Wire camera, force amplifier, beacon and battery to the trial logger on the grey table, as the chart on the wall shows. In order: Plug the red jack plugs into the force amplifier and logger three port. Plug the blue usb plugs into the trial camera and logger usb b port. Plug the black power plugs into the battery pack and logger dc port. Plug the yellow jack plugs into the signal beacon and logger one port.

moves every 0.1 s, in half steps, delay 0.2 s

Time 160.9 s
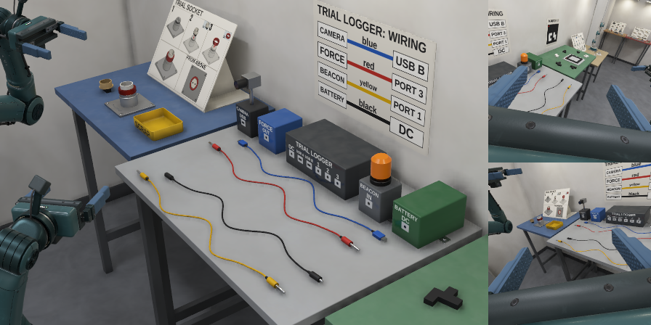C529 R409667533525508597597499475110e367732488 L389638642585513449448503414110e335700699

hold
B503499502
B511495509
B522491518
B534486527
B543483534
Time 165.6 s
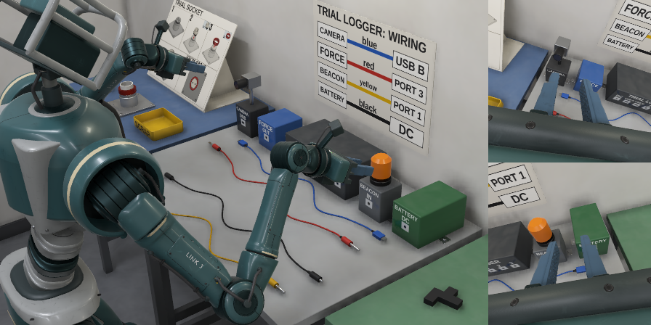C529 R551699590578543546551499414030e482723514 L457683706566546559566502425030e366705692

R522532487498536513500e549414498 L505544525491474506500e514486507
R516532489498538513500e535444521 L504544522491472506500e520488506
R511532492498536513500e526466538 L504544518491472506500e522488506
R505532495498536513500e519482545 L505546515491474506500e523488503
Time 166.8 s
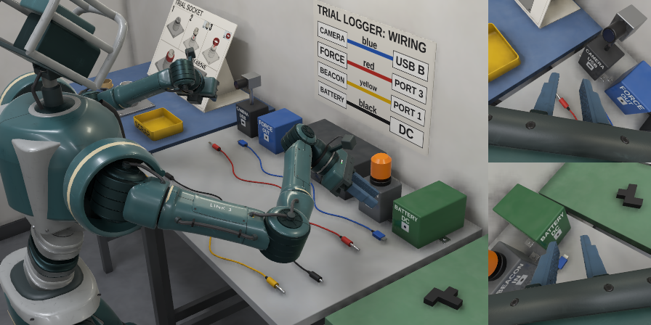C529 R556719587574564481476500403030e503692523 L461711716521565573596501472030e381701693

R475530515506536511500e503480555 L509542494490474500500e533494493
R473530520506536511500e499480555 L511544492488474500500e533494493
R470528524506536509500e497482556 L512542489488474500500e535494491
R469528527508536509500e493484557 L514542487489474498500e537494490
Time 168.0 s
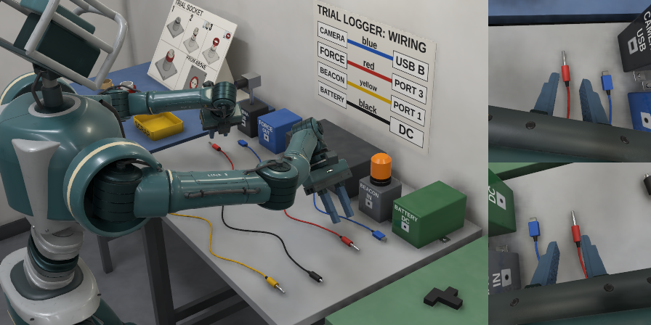C529 R540738598533580450417500445030e501685553 L465738710485580558597500525030e399698689

R500500500
hold
R502502498 L498502502500498500500
R501506496 L498508502500490500500e508490500
R501510494 L499514504500482500500e518484498
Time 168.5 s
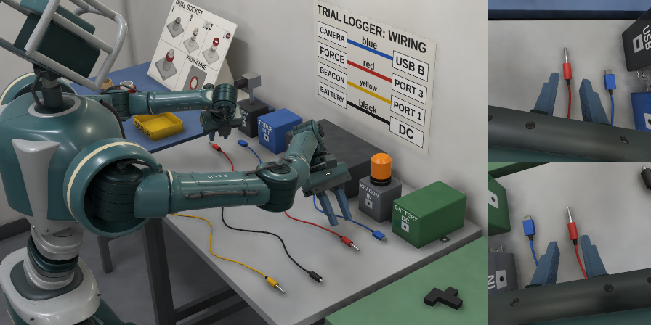C529 R540739598531581450416500446030e501685553 L465739710484581557596500526030e399698689

R500516490498498500500 L501520506500474500500e527486492
R502520487 L500524508500470500500e531488490
R503522487 L498526511500470500500e529488490
R505522485500498498500 L497526513500476500500e521486494
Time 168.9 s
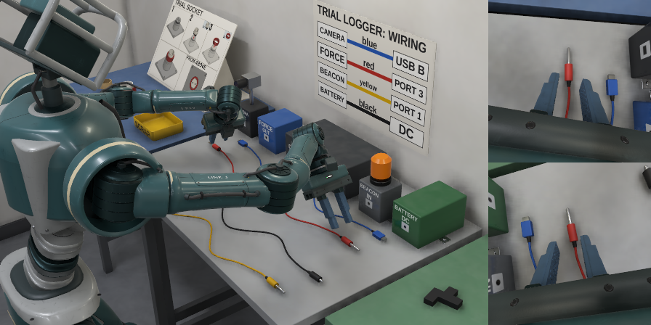C529 R540741596532581450416500446030e501686552 L465742711478581555593500538030e402696688

R509524484 L493526516e510490500
R511526483500500500500 L491526516500496500500e499492504
R507522486 L491522514e495494505
R504514491 L496514509e496496503
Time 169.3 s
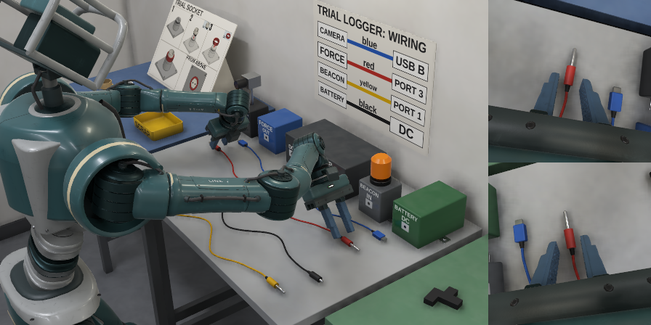C529 R541746593533580450417500445030e501688550 L464748713469581550585500553030e407693687

R503506495 L497506505e498496502
hold
hold
R503506495500500500470 L502502500500500500470
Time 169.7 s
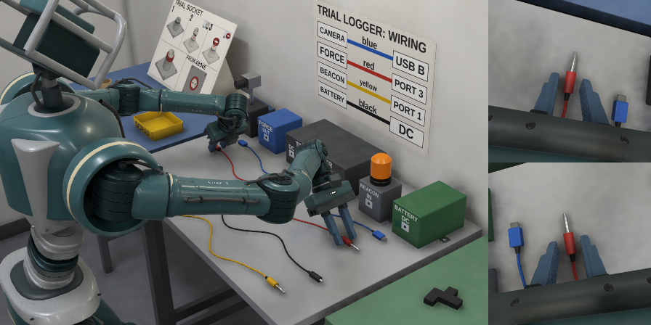C529 R542749592533580451417500445030e501690549 L462751715469581550585500553030e406692687

hold
hold
hold
hold
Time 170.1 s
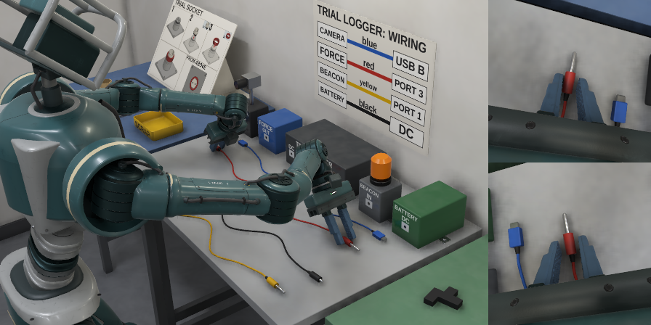C529 R542749592533581451417500445020e501690549 L463751716469581550585500553015e406692687

hold
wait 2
R502494498500496500500 L500488500500504500500
R502480500500492500500 L500472500500510500500
R503460504500484500500 L502452502500516500500
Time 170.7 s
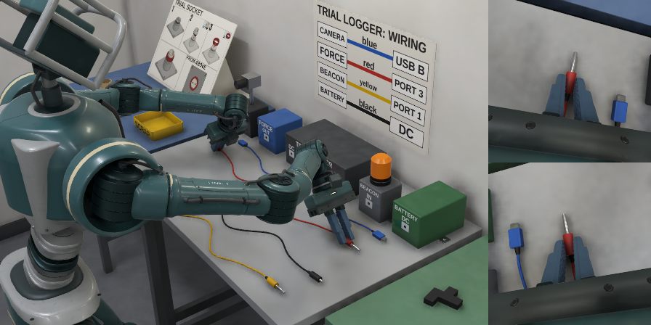C529 R542749592533580451417500445012e501690549 L463751715469581550585500553013e406692687

R500450508500478500500 L504444501500522500500
R497458517500472500500 L510454498500530500500
R493472526500468500500 L513472495502534500500
R491482528500466500500 L515484493502536500500
